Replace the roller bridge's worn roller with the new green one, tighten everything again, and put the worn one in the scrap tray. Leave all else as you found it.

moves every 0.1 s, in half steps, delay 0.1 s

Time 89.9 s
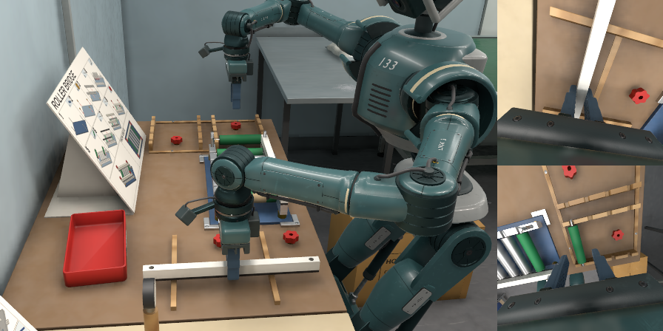C526 R495629599501600500490500600044e536574662 L496653448500600501488499599015e566596420

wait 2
L500500500
L500504500
L500508500
L500508500
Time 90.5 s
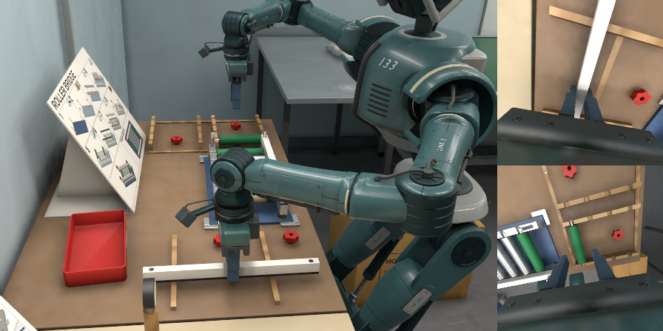C526 R495629599501600500490500600044e536574662 L496654448500600501488499599015e566596420

L500508500
L500510500
L500500500500500500500
hold
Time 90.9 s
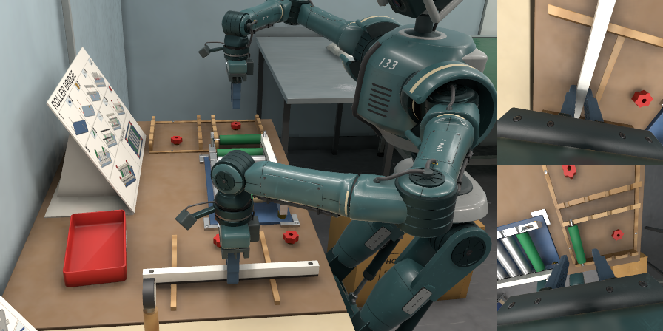C526 R496629600501600500490500600044e536574662 L496655448500600500488500599015e566596420

hold
hold
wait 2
L500500500500500500524
hold
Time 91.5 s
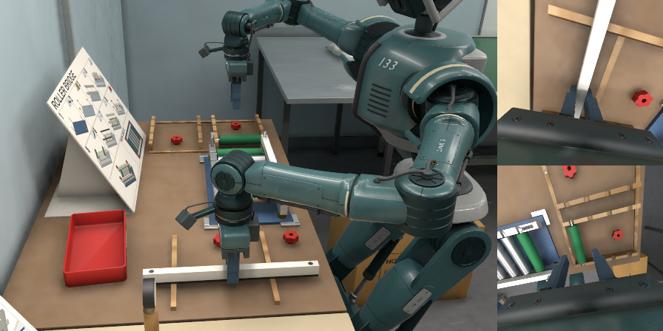C526 R495629599501600500490500600044e536574662 L496655448500600501488499599015e566596420

hold
hold
hold
hold
